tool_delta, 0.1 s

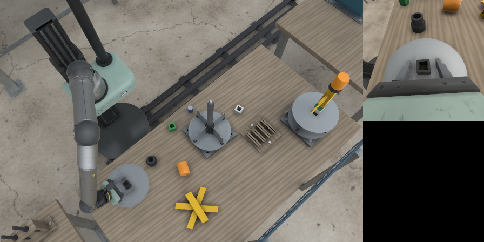R -361 1457 296, 58 63 52, 66 0 -75, 62. Base. Camera 2178, -6 92 39, 100 7 0

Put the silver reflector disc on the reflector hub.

R499500499500499499500 B500500500
